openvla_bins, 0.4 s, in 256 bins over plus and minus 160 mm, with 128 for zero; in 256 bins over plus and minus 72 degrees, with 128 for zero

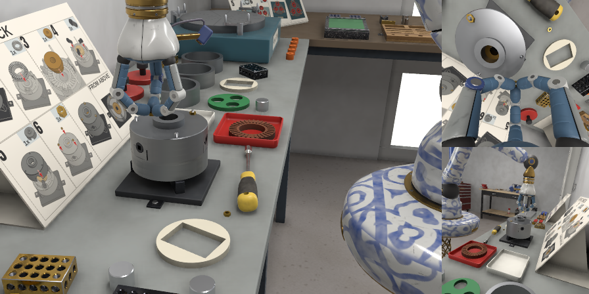R -107 -52 759, -2 91 42, -8 41 -91, 4, tips 0 -9 133, 10 6 133, -8 5 133. Base. Camera 426, 0 -91 -42

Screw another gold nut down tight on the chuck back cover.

150 136 134 129 68 101 1 128 128 128 128 128 128 128 128 128 128 128 128
